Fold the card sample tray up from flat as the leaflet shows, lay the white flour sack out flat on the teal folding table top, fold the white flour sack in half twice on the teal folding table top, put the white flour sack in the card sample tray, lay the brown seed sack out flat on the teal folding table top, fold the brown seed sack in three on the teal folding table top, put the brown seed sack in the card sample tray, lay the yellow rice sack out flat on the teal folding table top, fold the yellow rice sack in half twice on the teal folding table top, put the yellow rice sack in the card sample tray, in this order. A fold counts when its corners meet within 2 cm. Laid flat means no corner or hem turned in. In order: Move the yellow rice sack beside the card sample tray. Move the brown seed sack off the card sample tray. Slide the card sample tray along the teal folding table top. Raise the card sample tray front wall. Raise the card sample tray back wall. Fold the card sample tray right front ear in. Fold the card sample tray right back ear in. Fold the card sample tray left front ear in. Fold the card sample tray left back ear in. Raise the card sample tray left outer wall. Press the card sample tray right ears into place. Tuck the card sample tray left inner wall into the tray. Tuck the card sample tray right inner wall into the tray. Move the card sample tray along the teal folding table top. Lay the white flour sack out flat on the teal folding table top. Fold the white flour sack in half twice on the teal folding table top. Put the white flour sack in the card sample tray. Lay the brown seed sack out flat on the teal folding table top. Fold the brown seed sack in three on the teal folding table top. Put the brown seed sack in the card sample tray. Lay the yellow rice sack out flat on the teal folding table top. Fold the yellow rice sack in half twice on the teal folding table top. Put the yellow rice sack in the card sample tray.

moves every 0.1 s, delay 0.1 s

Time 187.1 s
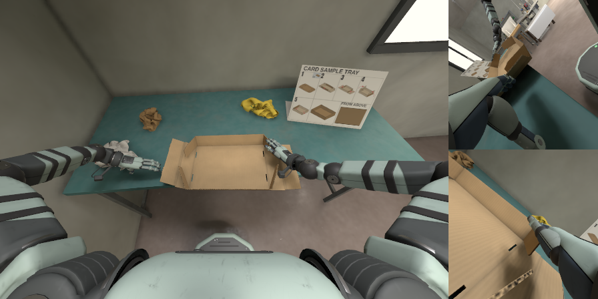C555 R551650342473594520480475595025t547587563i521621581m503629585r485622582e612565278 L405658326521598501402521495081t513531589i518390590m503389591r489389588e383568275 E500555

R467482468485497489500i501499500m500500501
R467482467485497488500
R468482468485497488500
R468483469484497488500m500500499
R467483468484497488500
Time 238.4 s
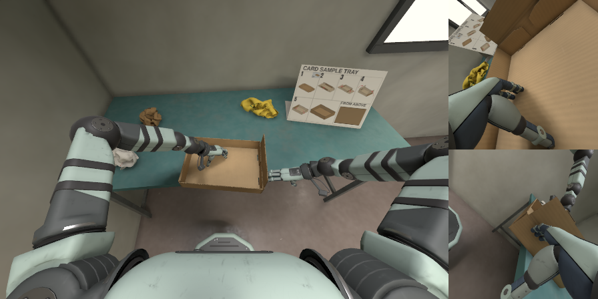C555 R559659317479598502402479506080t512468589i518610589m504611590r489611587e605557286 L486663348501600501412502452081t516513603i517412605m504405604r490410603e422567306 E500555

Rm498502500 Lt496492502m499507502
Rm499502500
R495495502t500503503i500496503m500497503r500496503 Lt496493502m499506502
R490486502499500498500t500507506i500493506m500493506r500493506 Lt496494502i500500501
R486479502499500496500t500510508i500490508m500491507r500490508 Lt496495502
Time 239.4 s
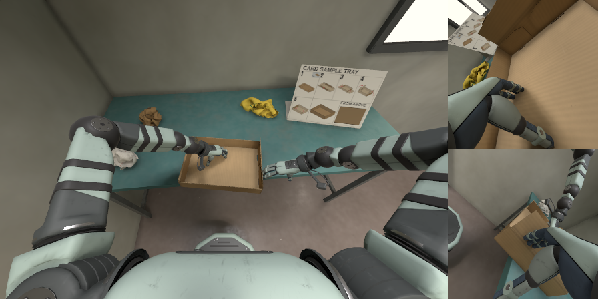C555 R552645318486599501401486508080t512482599i518588604m503588605r490590602e600544285 L486663348501600501412502452081t515514602i518413605m504406603r490410603e422567306 E500555

R481495502501500504500t500507504i500493500m500493500r500492500e502505502
R481498502500499504500t500507503i500494499m500494499r500492500e501507504
R481499502500499504500t500508502i500495499m500496499r500492500e499507505 Lt498493502
R481500502500500504500t500510502m500496500r500497499e498507506 Li501500500
R483501502500500505500t500511501i501500500r500497500
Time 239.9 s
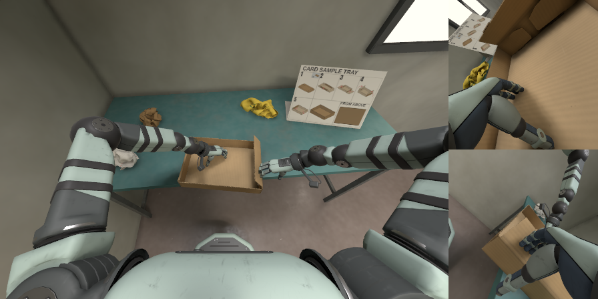C555 R544644319480598502402480507064t513493604i517569605m503570604r490572602e600545285 L486664348501600501412502452081t515514602i517413605m504406603r490410603e422568306 E500555

R486504502500500505500t500511500i500503500
R489506502501500505500t500506500
R489507501501500505500t500508500i499500500m500501500
R490507501500500505500t500504500i500506501m500504501
R491507502500500505500i500508501m500505501
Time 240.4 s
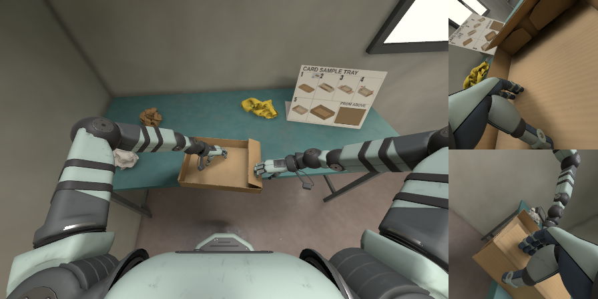C555 R538646319470596503405470507045t513507605i517563604m503566604r490571603e601550287 L486664348501600502412502452081t514514602i517413605m504406603r490410603e422568306 E500555

R492508503500500505500i501511501m500506501
R492509504500500504500i500509500m500505501
R493509505500500502500i500504500
R493509506500500502500i500498500
R495508505
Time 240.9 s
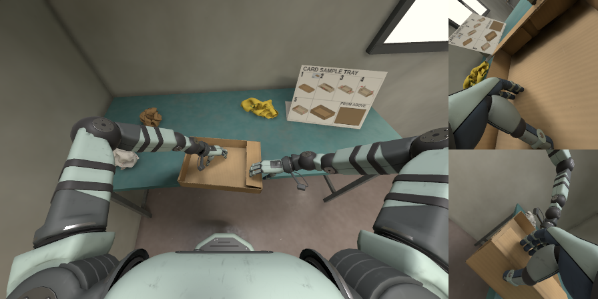C555 R535649321463593503407463506052t513508605i518574605m504572605r490571603e601557290 L486664348501600502412502452081t514514602i517413605m504406603r490410603e422568306 E500555

R497505503i500497500
Rt500501500i500499500r499499500
Rt500508500i500497500m500498500r499497500
hold
R499503501499500496500t500507499
R497504501498500491500t500507499m500497499r500498500
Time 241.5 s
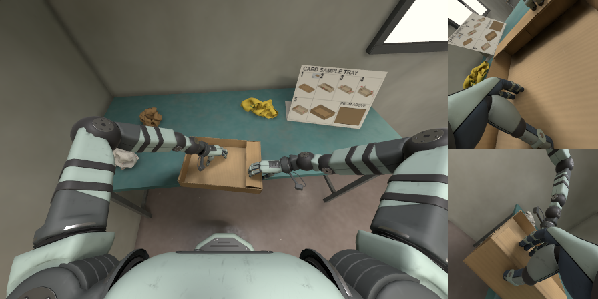C555 R534650321462593504408462506050t513509605i518571606m504573606r489569603e600559291 L486664348501600502412502452081t514514602i517413605m504406603r490410603e422568306 E500555

R495505501498501487500i500497500m500496499
R494505500499501486500t500507500m500496500
R494505500499500486500
R494505500498500485500
R494506500498500485500t501505500
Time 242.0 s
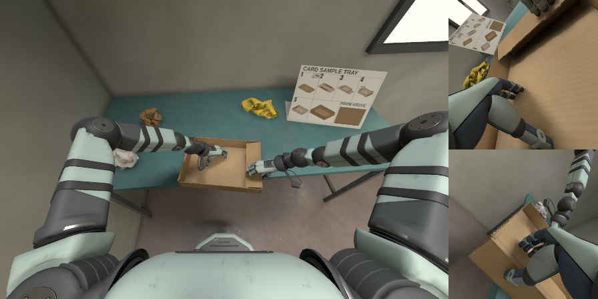C555 R533652322483598502402483508046t512510605i518568605m504570605r489567603e592551295 L486664348501600502412502452081t514514602i517413605m504406603r490410603e422568306 E500555

R494506500498500486500t500504500i500501500m500501500
R495505500499501489500t501503500i500502500
R496504500t501503500
Ri500502500
Rt501504500
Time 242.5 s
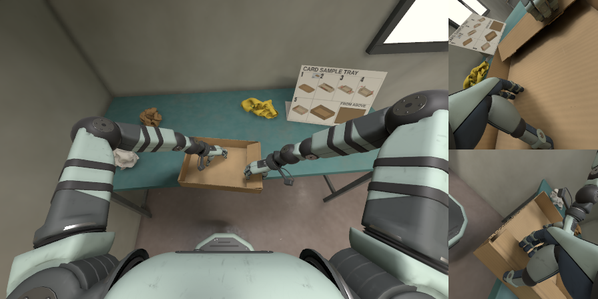C555 R532653322503600501400503509050t512507605i518569605m504570605r489567603e582544298 L486664348501600501412502452081t514514602i517413605m504406603r490410603e423568306 E500555

hold
R499504500499499497500t501515499i500495500m500498501
R500505500498499494500t502523497i500490499m500496500
R500505500498500491500t502524496i500490499m500495500r500499500
R499505500499500490500t502524496i500489499m500493499r500497500
